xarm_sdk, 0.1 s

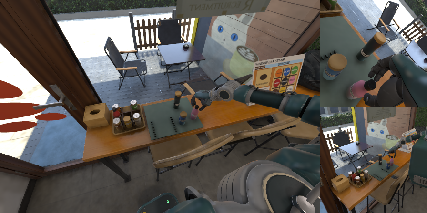R 442 -427 1066, 0 0 -100, 98 18 0, 33, tips 15 23 124, 24 71 126, 6 71 125, -10 40 66, -22 39 59. Base. Head -25 50. Camera 122 -39 1607, 58 -27 -77, -42 -91 0
arm.set_servo_cartesian([441.7, -427.3, 1065.7, 180.0, 0.0, 100.3])
arm.set_gripper_position(291)
arm.move_thumb(14.8, 22.9, 124.4)
arm.move_index(24.1, 71.0, 125.5)
arm.move_middle(6.4, 70.7, 124.8)
arm.move_ring(-9.9, 40.3, 65.8)
arm.move_little(-21.7, 38.9, 59.3)
base.move(0.0, 0.0, 0.0)
head.move(-24.8, 49.9)

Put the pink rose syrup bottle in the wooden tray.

arm.set_servo_cartesian([441.8, -427.4, 1065.9, 179.9, 0.0, 100.3])
arm.set_gripper_position(261)
arm.move_thumb(14.8, 25.9, 124.4)
arm.move_index(24.1, 68.0, 125.5)
arm.move_middle(6.5, 68.7, 125.8)
arm.move_ring(-9.9, 40.2, 65.4)
arm.move_little(-21.1, 39.6, 58.5)
